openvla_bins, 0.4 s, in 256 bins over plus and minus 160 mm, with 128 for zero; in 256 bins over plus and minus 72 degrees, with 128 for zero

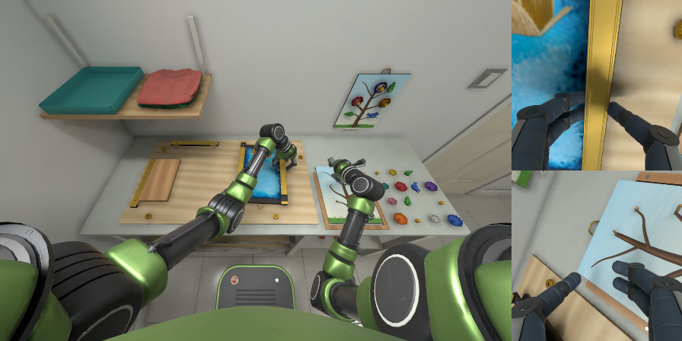R 360 1 776, 17 2 99, 51 86 -10, 39, tips 0 -28 146, 12 28 147, -12 27 147. L 135 -13 845, 1 57 82, 100 4 -4, 24, tips 0 21 144, 12 -21 146, -12 -20 146. Base. Head 0 55. Camera 1538, 0 -57 -82

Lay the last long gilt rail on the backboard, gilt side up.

128 128 128 128 128 128 79 128 128 128 128 128 128 128 128 128 128 131 133 128 128 128 19 128 128 128 128 128 128 128 128 128 128 128 128 128 128
